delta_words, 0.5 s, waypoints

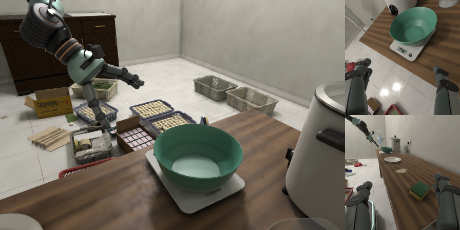R -877 249 -10, 97 20 14, 16 -12 -98, 126, tips 0 -75 146, 12 74 147, -12 74 147. L -122 245 513, 68 73 -5, -41 33 -85, 126, tips 0 76 145, 12 -74 146, -12 -74 146. Camera 402, 1 48 88, 100 -2 0

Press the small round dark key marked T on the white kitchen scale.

done
